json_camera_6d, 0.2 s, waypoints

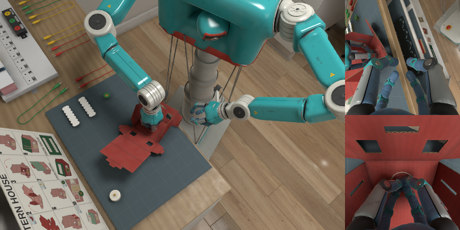R -79 39 1102, -5 49 87, 22 85 -47, 0, tips 0 -4 123, 6 0 123, 0 4 123, -6 0 123. L 88 4 1086, -68 13 72, 52 -60 60, 24, tips 0 19 123, 19 0 123, 0 -19 123, -18 0 123. Base. Camera 1017, 4 -47 -88
{"right": {"position": [-0.079, 0.039, 1.102], "rotation": [0.973, -0.172, 0.153, 0.225, 0.853, -0.472], "gripper": 0.000, "thumb": [0.000, -0.004, 0.123], "index": [0.006, 0.000, 0.123], "middle": [0.000, 0.004, 0.123], "ring": [-0.006, 0.000, 0.123]}, "left": {"position": [0.088, 0.004, 1.086], "rotation": [-0.516, -0.786, -0.342, 0.525, -0.605, 0.599], "gripper": 0.024, "thumb": [0.000, 0.019, 0.123], "index": [0.019, 0.000, 0.123], "middle": [0.000, -0.019, 0.123], "ring": [-0.018, 0.000, 0.123]}, "base": [0.000, 0.000, 0.000]}

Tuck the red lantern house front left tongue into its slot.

{"right": {"position": [-0.081, 0.043, 1.114], "rotation": [0.974, -0.171, 0.151, 0.223, 0.856, -0.467], "gripper": 0.000, "thumb": [0.000, 0.025, 0.098], "index": [-0.032, 0.000, 0.085], "middle": [0.000, -0.032, 0.084], "ring": [0.032, 0.000, 0.084]}, "left": {"position": [0.090, -0.003, 1.087], "rotation": [-0.335, -0.924, -0.186, 0.675, -0.373, 0.637], "gripper": 0.024, "thumb": [0.000, 0.019, 0.123], "index": [0.019, 0.000, 0.123], "middle": [0.000, -0.019, 0.123], "ring": [-0.018, 0.000, 0.123]}, "base": [0.000, 0.000, 0.000]}
